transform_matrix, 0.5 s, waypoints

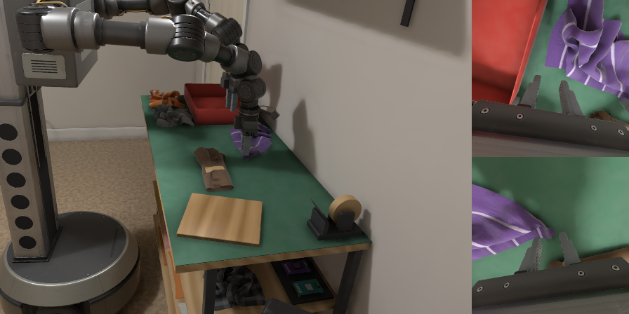R 660 -199 38, 0 0 -100, 0 -100 0, 33. L 636 46 102, 0 0 -100, 30 -95 0, 33. Base. Camera 421 -1403 608, 15 88 -44, 99 -13 8
right matrix: 1.000 -0.001 -0.002 0.660 -0.001 -1.000 0.003 -0.199 -0.002 -0.003 -1.000 0.038; gripper: 0.033
left matrix: 0.955 0.297 -0.004 0.636 0.297 -0.955 0.002 0.046 -0.003 -0.003 -1.000 0.102; gripper: 0.033
base: 0.000 0.000 0.000

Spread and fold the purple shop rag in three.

right matrix: 0.944 -0.329 0.003 0.635 -0.329 -0.944 0.002 -0.218 0.002 -0.003 -1.000 0.064; gripper: 0.061
left matrix: 0.956 0.294 -0.004 0.636 0.295 -0.956 0.004 0.045 -0.003 -0.005 -1.000 0.102
